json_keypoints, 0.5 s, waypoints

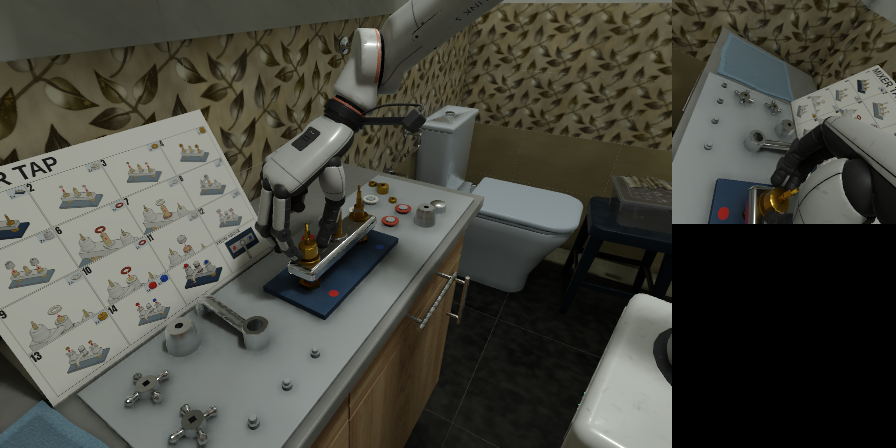R 591 176 106, 2 0 -100, 28 96 1, 30, tips 21 40 177, 34 92 178, 9 92 178, -14 57 94, -30 55 85. Base. Camera 192 515 453, 60 -61 -52, -72 -69 -2
{"arm": {"points": [588.6, 175.9, 225.8, 583.7, 152.2, 105.6, 597.7, 200.7, 106.0], "thumb": [21.4, 40.5, 176.6], "index": [33.5, 92.2, 177.7], "middle": [8.6, 92.3, 178.3], "ring": [-13.8, 57.3, 93.5], "little": [-30.4, 55.5, 84.9]}, "base": [0.0, 0.0, 0.000]}

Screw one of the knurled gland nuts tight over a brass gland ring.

{"arm": {"points": [589.1, 175.7, 226.1, 584.6, 156.3, 105.9, 596.2, 196.7, 106.3], "thumb": [21.4, 45.5, 176.6], "index": [33.5, 88.2, 177.7], "middle": [8.6, 86.3, 177.3], "ring": [-13.8, 57.5, 93.6], "little": [-30.0, 55.5, 84.6]}, "base": [0.1, 0.5, 0.000]}
